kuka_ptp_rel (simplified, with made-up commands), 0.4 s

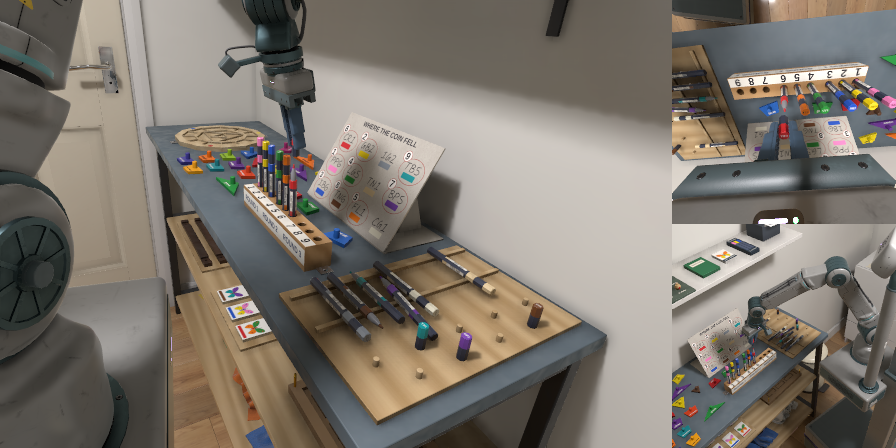R joints -63 27 -10 96 -5 49 48, 396 440 195, 21 4 -98, -18 98 0, 13. Torso joints 518. Base. Camera 202 -280 391, 33 84 -43, 94 -33 7

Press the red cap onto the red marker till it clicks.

PTP_REL {A1 -0.35, A2 0.38, A3 0.07, A4 -0.08, A5 -0.09, A6 -0.21, A7 0.51}
GRIP(0.1)
